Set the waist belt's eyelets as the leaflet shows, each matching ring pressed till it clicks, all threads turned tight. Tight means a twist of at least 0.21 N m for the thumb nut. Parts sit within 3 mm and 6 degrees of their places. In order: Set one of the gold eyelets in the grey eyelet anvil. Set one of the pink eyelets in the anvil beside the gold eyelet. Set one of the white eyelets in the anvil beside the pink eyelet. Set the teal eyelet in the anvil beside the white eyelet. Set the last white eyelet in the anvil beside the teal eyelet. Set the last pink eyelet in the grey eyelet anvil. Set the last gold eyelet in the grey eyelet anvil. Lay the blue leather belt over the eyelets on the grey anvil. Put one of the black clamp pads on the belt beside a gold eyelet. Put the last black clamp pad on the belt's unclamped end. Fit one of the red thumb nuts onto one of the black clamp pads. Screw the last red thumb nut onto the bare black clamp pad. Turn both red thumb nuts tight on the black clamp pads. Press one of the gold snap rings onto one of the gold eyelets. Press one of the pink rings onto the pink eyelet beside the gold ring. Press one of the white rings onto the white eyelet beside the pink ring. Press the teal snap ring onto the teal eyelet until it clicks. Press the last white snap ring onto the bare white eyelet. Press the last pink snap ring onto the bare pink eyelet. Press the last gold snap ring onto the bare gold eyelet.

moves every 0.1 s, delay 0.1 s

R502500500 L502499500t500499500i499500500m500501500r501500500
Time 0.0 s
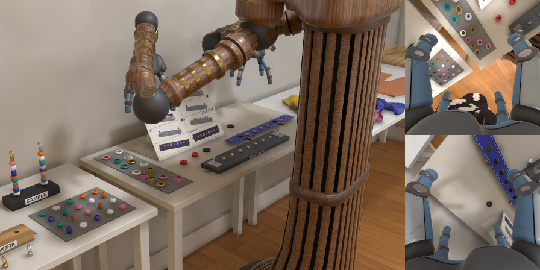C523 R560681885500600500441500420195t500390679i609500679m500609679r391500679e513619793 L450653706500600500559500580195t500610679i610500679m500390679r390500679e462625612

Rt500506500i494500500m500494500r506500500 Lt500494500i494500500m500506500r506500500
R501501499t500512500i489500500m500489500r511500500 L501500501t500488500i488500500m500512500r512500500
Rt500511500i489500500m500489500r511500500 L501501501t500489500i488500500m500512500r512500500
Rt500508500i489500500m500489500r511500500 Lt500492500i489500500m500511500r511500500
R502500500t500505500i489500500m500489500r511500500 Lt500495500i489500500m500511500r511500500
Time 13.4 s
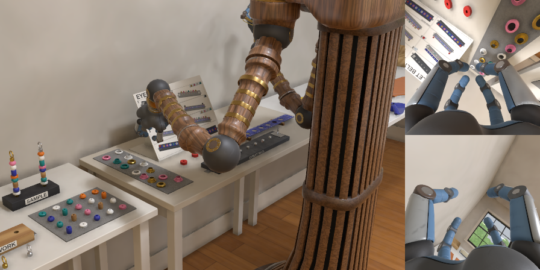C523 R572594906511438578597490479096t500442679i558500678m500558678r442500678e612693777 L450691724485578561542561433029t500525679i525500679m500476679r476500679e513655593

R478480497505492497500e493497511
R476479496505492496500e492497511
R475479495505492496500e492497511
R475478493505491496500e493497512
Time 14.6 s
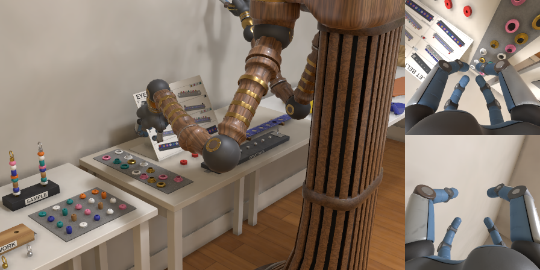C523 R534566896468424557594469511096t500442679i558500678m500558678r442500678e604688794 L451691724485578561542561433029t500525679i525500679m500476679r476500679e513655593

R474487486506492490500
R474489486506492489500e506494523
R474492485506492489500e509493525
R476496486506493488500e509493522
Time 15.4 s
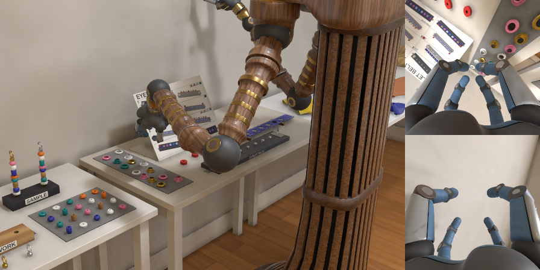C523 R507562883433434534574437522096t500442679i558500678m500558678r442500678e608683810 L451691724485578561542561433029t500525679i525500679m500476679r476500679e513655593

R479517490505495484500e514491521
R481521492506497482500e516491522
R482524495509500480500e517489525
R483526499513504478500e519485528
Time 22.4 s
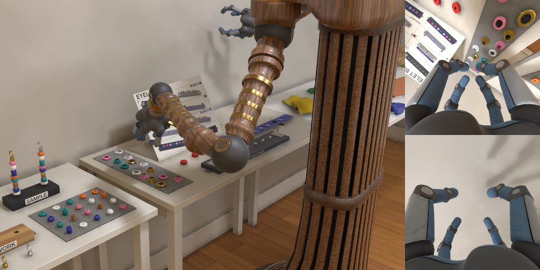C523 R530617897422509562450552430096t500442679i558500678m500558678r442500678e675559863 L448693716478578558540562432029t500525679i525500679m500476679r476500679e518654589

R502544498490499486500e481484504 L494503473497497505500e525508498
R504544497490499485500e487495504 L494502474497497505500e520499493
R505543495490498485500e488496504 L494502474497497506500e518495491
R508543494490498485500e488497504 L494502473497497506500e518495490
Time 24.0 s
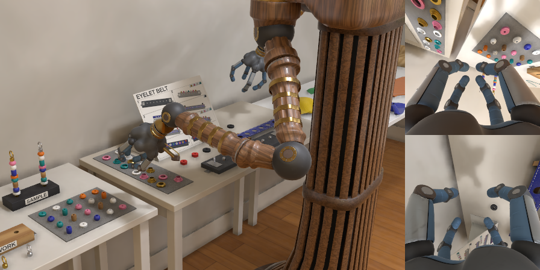C523 R553689880465590525495525403096t500442679i558500678m500558678r442500678e654553869 L436694668442572538530563428029t500525679i525500679m500476679r476500679e561655582

R526519484491499486500e491504503 L496497472497496506500
R527517483490498485500e496511504 L497497472498497506500
R528515483490498485500e502517504 L497496472498497506500
R527513483491499486500e506523503 L497496473497497505500
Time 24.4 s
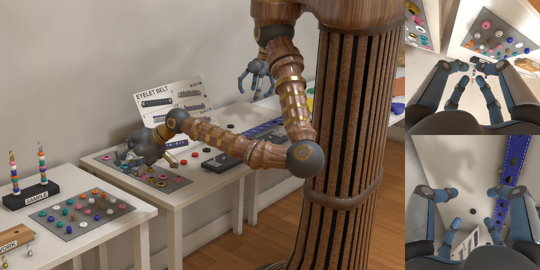C523 R566698873485598510501510401096t500442679i558500678m500558678r442500678e651555870 L433693655434567532528562427029t500525679i525500679m500476679r476500679e570654583

R522510486493499489500e507523502 L498497478498498504500
R516505490495499492500e503513502 L499497484499499503500
R509501495497499495500 L500499491499499502500
R503500498499500498500
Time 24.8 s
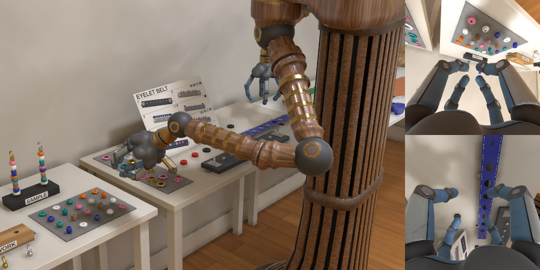C523 R575702867499600500503500400096t500442679i558500678m500558678r442500678e654563871 L432691647429564529526562426029t500525679i525500679m500476679r476500679e576652581

L500500499
hold
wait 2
R501499500 L501500498
L500501498
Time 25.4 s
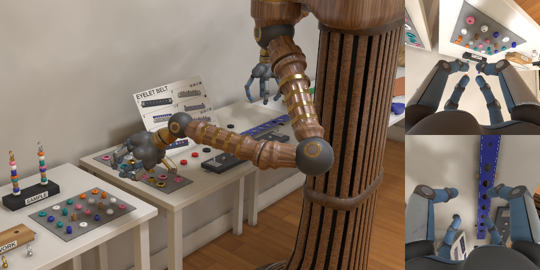C523 R575702867500600500503500400096t500442679i558500678m500558678r442500678e654563871 L432692646429564528526562426029t500525679i525500679m500476679r476500679e576652582

R500500500
hold
hold
hold
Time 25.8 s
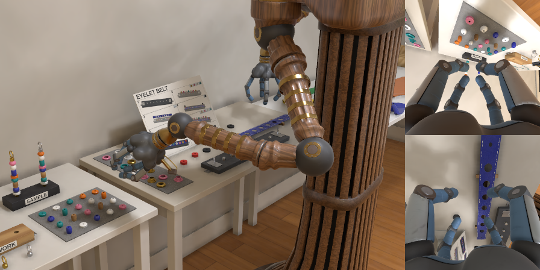C523 R575702868500600500503500400096t500442679i558500678m500558678r442500678e654564871 L432692646429564528526562426029t500525679i525500679m500476679r476500679e576652582

Le501507505
Le505517515
Le506523522
Le506524525
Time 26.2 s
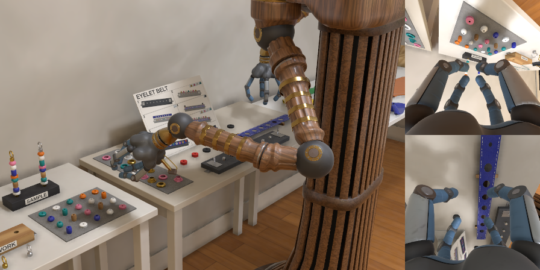C523 R575702867500600500503500400096t500442679i558500678m500558678r442500678e654564871 L432692646429564528526562426029t500525679i525500679m500476679r476500679e577655585

Le505524527
Le504523527
Le503523528
Le502522529
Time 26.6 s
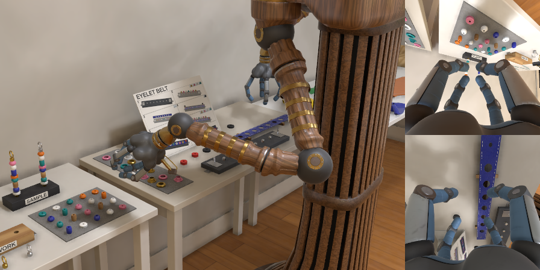C523 R575702868500600500503500400096t500442679i558500678m500558678r442500678e654564871 L432692646429564528526562426029t500525679i525500679m500476679r476500679e580666596

Le500521530
Le499520530
Le498519530
Le497518531
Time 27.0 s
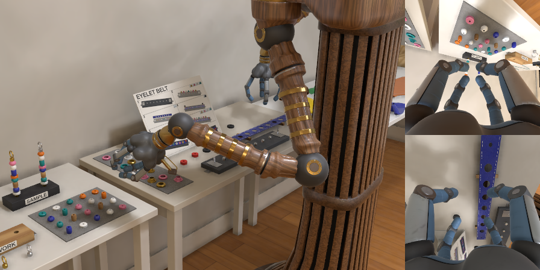C523 R575702868500600500503500400096t500442679i558500678m500558678r442500678e654564871 L432692646429564528526562426029t500525679i525500679m500476679r476500679e581675609

Le496518531
Le495516530
Le494515530
Le493513530
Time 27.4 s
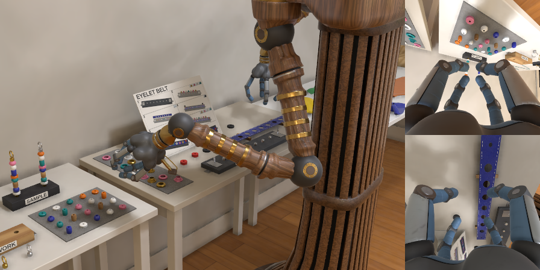C523 R575702868500600500503500400096t500442679i558500678m500558678r442500678e654564871 L432692646429564528526562426029t500525679i525500679m500476679r476500679e580682623

Le493512528
Le492511527
Le492510526
Le491508525
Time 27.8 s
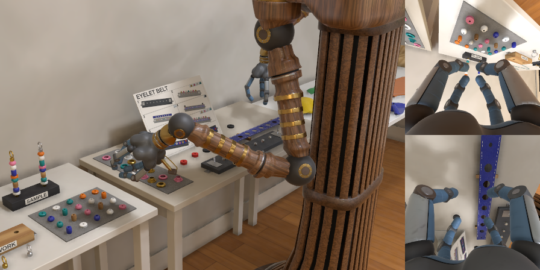C523 R575702868500600500503500400096t500442679i558500678m500558678r442500678e654564871 L432692646429564528526562426029t500525679i525500679m500476679r476500679e578687635

Le491507523
Le491507521
Le492506520
Le492505518
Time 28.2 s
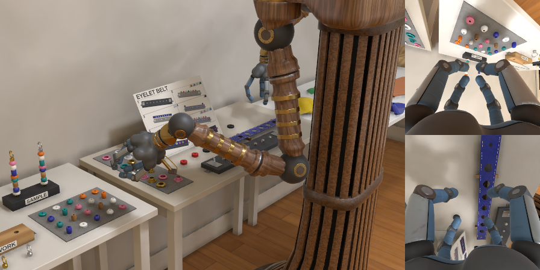C523 R575702868500600500503500400096t500442679i558500678m500558678r442500678e654564871 L432692646429564528526562426029t500525679i525500679m500476679r476500679e575691645

Le492504517
Le493503516
Le493503513
hold
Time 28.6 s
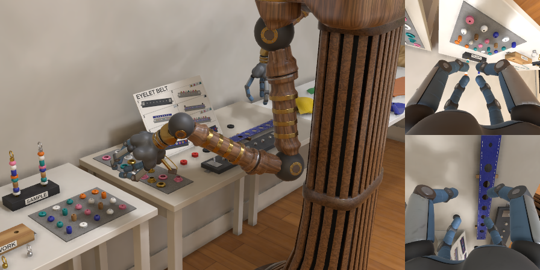C523 R575702868500600500503500400096t500442679i558500678m500558678r442500678e654563871 L432692646429564528526562426029t500525679i525500679m500476679r476500679e572692653

hold
hold
L497499505498503501500
L493499513495507503500
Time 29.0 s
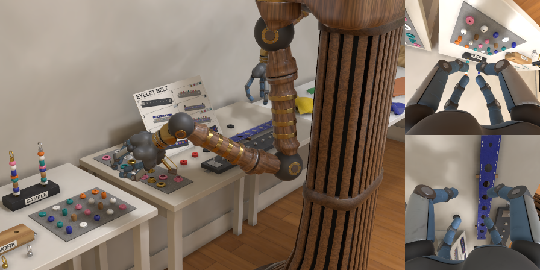C523 R575702868500600500503500400096t500442679i558500678m500558678r442500678e654564871 L432692646429564528526562426029t500525679i525500679m500476679r476500679e571693654

L490499521493510504500
L489498525492513505500
L488498527491514506500
L489498527491514506500
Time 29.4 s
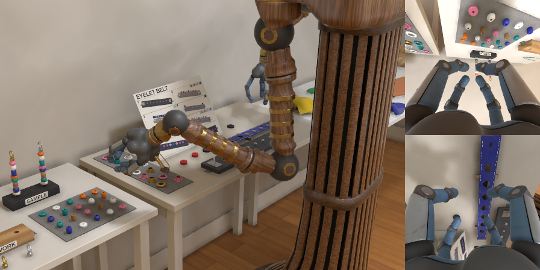C523 R575702868500600500503500400096t500442679i558500678m500558678r442500678e654564871 L427691657430563533508553416029t500525679i525500679m500476679r476500679e568693654

L490498527491514506500
L490499527491514506500
L490500527491514505500
L490500527491514505500
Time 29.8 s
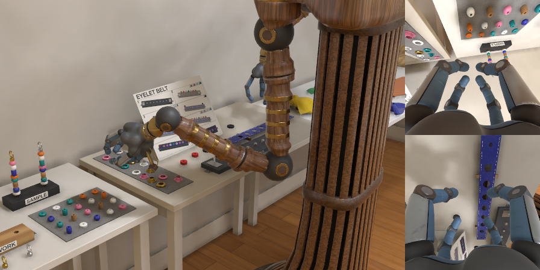C523 R575702868500600500503500400096t500442679i558500678m500558678r442500678e654563871 L423691670432562539484540410029t500525679i525500679m500476679r476500679e563694656

L491500527491514506500
L492501527491514506500
L492502525491514506500
L492502525491514506500
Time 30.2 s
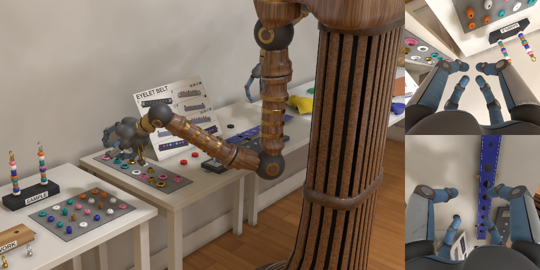C523 R575702868500600500503500400096t500442679i558500678m500558678r442500678e654563871 L418691683436562545461525411029t500525679i525500679m500476679r476500679e557694659

L493502524491513505500
L493502524491514505500
L493503524491514506500
L494504524490514506500
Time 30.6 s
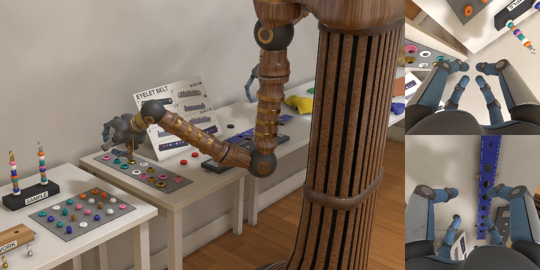C523 R575702868500600500503500400096t500442679i558500678m500558678r442500678e654563871 L415692695441564549441508419029t500525679i525500679m500476679r476500679e551694663

L494503523490514506500
L494503522491514505500
L494504522491514505500
L494504522491514506500
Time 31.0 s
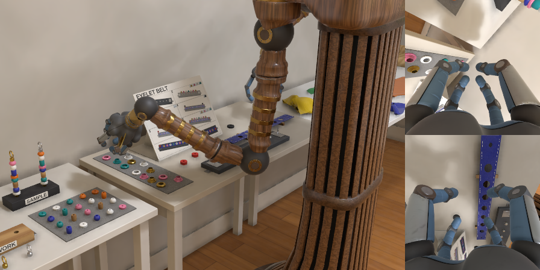C523 R575702868500600500503500400096t500442679i558500678m500558678r442500678e654563871 L413694706446566552425491434029t500525679i525500679m500476679r476500679e544694668

L495504521491514506500
L496504520491513505500
L496504520491513505500
L496504519491514506500
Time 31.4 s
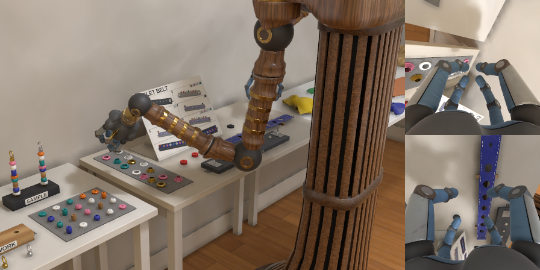C523 R575702868500600500503500400096t500442679i558500678m500558678r442500678e654563871 L411696716452569553414476454029t500525679i525500679m500476679r476500679e539693673

L496503519491514506500
L497504519491514505500
L503506518492513502500
L510508516493510497500
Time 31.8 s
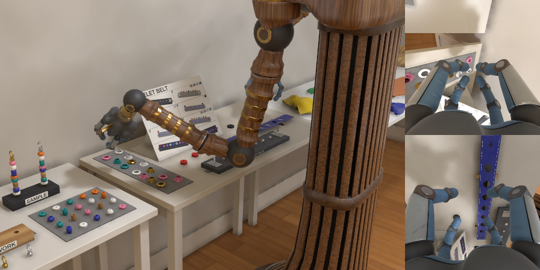C523 R575702868500600500503500400096t500442679i558500678m500558678r442500678e654563871 L409699726458573553409464478029t500525679i525500679m500476679r476500679e533692678

L520510514495507490500
L528511512496505485500
L532510511496505483500
L535507510497505483500
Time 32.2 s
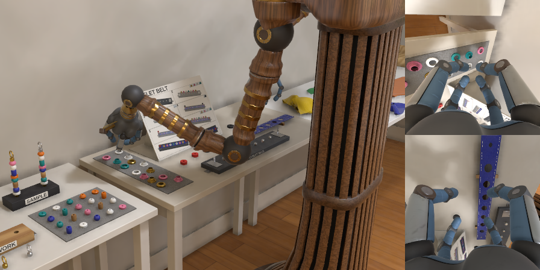C523 R575702868500600500503500400096t500442679i558500678m500558678r442500678e654563871 L418703731473582551404475490029t500525679i525500679m500476679r476500679e530691681

L537504509497504482500
L537501508497504483500
L525499505498503488500
L512499501499502494500e494498500
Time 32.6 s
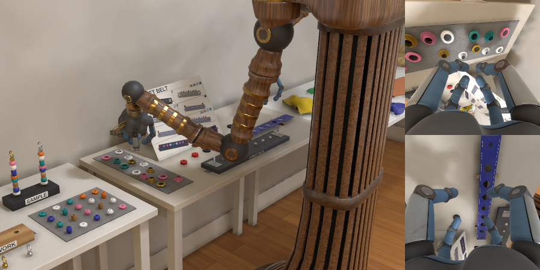C523 R575702868500600500503500400096t500442679i558500678m500558678r442500678e654563871 L436706736500588547400501497029t500525679i525500679m500475679r476500679e528690684

L507499500499501496500e495499496
L506499499e495500493
L505498500500501498500e493500490
L505498500500501497500e492499487
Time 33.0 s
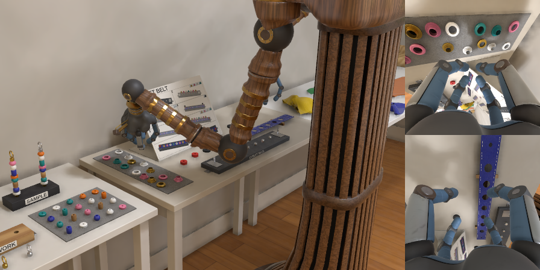C523 R575702868500600500503500400096t500442679i558500678m500558678r442500678e654563871 L440705737505589546400506499029t500525679i525500679m500475679r476500679e527690682

L507499500500500497500e493499486
L507499500500500497500e494500487
L506499500500501497500e493499488
L506499500e493498488
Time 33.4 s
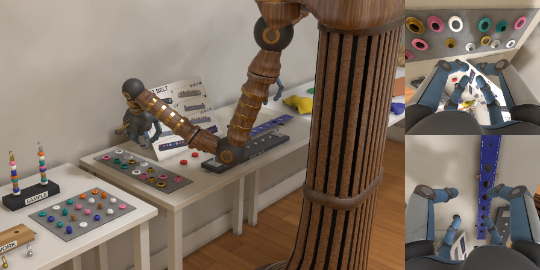C523 R575702868500600500503500400096t500442679i558500678m500558678r442500678e654563871 L442705738509589545401510499029t500525679i525500679m500475679r476500679e524690676

L506500499500501498500e494499488
L506499499500501497500e493499489
L506498500500501497500e493498490
L507499500500500497500e494498489
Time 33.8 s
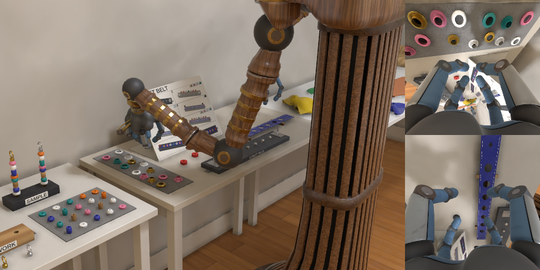C523 R575702868500600500503500400096t500442679i558500678m500558678r442500678e654563871 L445705738512589544401513500029t500525679i525500679m500475679r476500679e522689671

L509499500500501496500e492497486
L512498500500502495500e489496483
L514497501499501494500e488495482
L514497501499501494500e488495483
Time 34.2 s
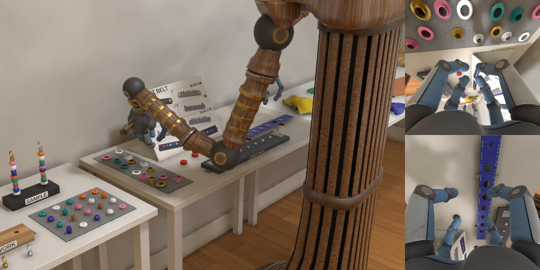C523 R575702868500600500503500400096t500442679i558500678m500558678r442500678e654563871 L450704739519588543402520502029t500525679i525500679m500475679r476500679e520688664

L514497501499502494500e488495484
L515497500499502494500e489495486
L510500498497501497500e489495488
L501506495492501502500e487494490
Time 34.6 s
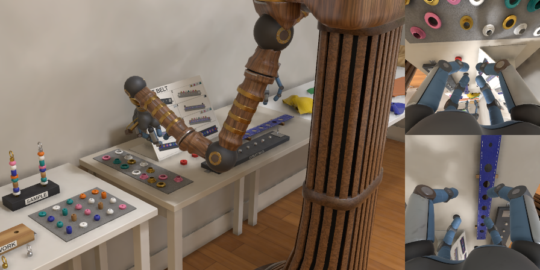C523 R575702868500600500503500400096t500442679i558500678m500558678r442500678e654563871 L456703739526588540404528503029t500525679i525500679m500475679r476500679e516687658

L494511492488501506500e485493492
L490513490486500509500e485492492
L488513488486500511500e486492491
L488511486486500511500e485491490
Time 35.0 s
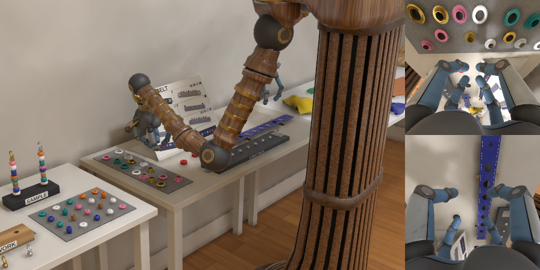C523 R575702868500600500503500400096t500442679i558500678m500558678r442500678e654563871 L454708736519595525402520499029t500525679i525500679m500475679r476500679e510684654

L490508486487500510500e483491489
L492504488489500508500e483490490
L494502491492500506500e485491492
L496501494494500504500e488492495
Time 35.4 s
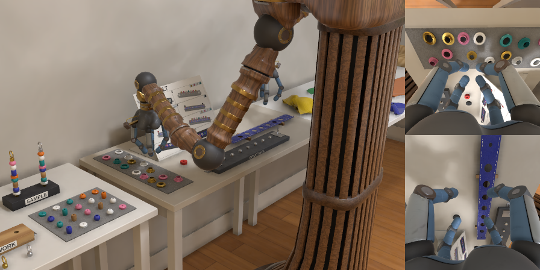C523 R575702868500600500503500400096t500442679i558500678m500558678r442500678e654563871 L448712730503600505400503497029t500525679i525500679m500475679r476500679e504681649

L498500496497500502500e492495498
L499499498499500501500
hold
hold
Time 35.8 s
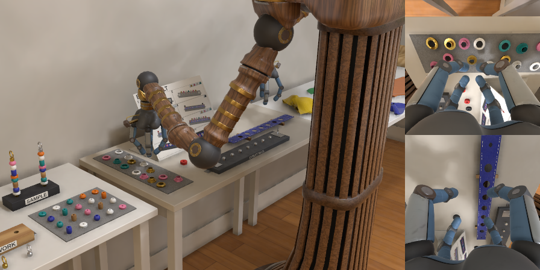C523 R575702868500600500503500400096t500442679i558500678m500558678r442500678e654563871 L447713729500600500400500497029t500525679i525500679m500475679r476500679e501678647

hold
Le492494493
Le484487486
Le481484484
Le481483484
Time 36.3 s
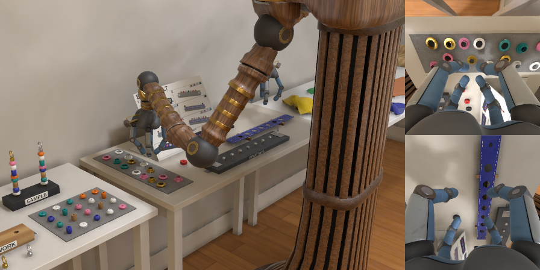C523 R575702868500600500503500400096t500442679i558500678m500558678r442500678e654563871 L447713729500600500400500497029t500525679i525500679m500475679r476500679e498676644

Le480482485
Le480481485
Le480480486
Le480478487
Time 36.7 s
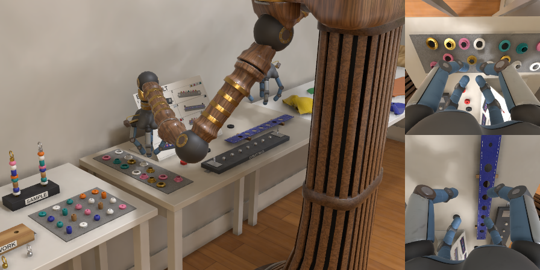C523 R575702868500600500503500400096t500442679i558500678m500558678r442500678e654563871 L447713729500600500400500497029t500525679i525500679m500475679r476500679e490668637

Le480477488
Le480477489
Le480476490
Le480475491
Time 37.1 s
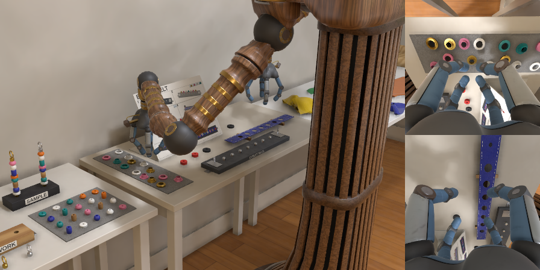C523 R575702868500600500503500400096t500442679i558500678m500558678r442500678e654563871 L447713729500600500400500497029t500525679i525500679m500475679r476500679e481658631

Le480473492
Le480473494
Le481472495
Le481471497
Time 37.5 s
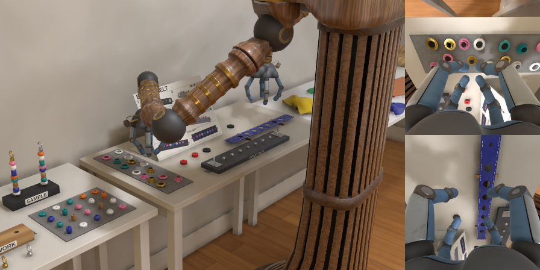C523 R575702868500600500503500400096t500442679i558500678m500558678r442500678e654563871 L447713728500600500400500497029t500525679i525500679m500475679r476500679e472646627

L501499499e482471498
R501499499 Le482471499
Le483470501
Le487477503
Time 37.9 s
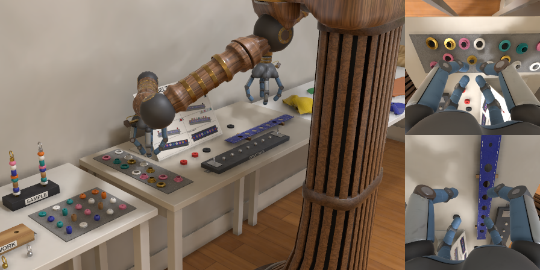C523 R575702868500600500503500400096t500442679i558500678m500558678r442500678e654563871 L447713728500600500400500497029t500525679i525500679m500475679r476500679e464633626

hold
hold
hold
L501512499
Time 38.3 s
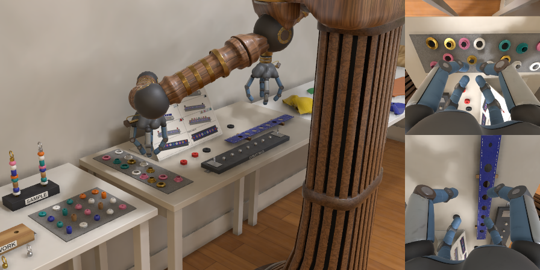C523 R575702868500600500503500400096t500442679i558500678m500558678r442500678e654563871 L447713729500600500400500497029t500525679i525500679m500475679r476500679e461627626

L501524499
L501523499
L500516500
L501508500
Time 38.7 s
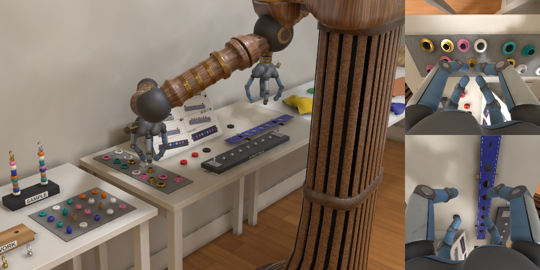C523 R575702868500600500503500400096t500442679i558500678m500558678r442500678e654563871 L447720729500600500400500497029t500525679i525500679m500475679r476500679e463631627

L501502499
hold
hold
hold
